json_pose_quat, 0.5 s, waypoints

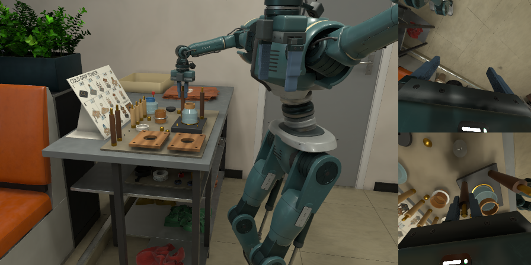R 290 -536 154, 0 0 -100, -84 54 0, 21. L 290 420 412, 0 0 -100, 0 100 0, 110. Base. Camera 603 1025 534, -23 -91 -34, -97 24 2
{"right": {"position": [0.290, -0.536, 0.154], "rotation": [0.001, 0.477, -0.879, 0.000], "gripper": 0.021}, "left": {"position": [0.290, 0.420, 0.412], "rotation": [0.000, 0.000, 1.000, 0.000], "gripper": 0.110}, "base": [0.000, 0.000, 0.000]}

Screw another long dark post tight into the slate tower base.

{"right": {"position": [0.289, -0.537, 0.154], "rotation": [0.001, 0.292, -0.956, 0.000], "gripper": 0.000}}
